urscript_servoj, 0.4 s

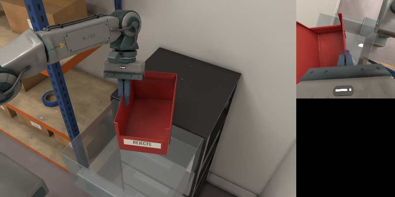R joints -56 35 19 61 -28 103 -40, 345 463 337, 19 -38 -91, -93 -37 -4, 3. Torso joints 358. Camera 682 24 876, -36 62 -69, 86 51 1
servoj([-0.9779, 0.6191, 0.3267, 1.0641, -0.4954, 1.7992, -0.6984])
rq_move(249)
set_torso([0.358])

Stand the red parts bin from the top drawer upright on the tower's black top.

servoj([-1.0180, 0.7047, 0.3803, 0.9249, -0.6453, 1.7260, -1.0653])
rq_move(255)
